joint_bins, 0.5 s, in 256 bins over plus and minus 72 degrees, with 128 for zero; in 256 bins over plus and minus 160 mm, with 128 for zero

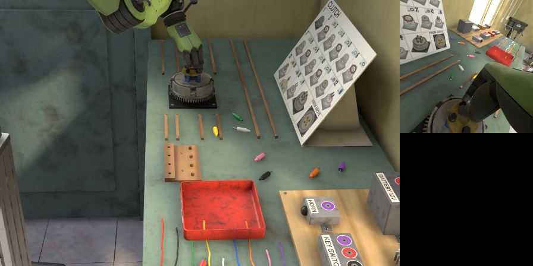R joints 12 34 70 -108 143, 357 -532 106, 8 -22 -97, -90 -44 2, 0, tips 15 35 124, 16 57 125, 6 44 74, -10 40 65. Torso joints 917. Base. Camera -1140 -619 814, 85 4 -53, 7 -100 3

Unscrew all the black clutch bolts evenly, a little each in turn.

114 134 144 145 63 1 131 134 126 129 121 125 128 128 125 128 128 126 128 128 128 128
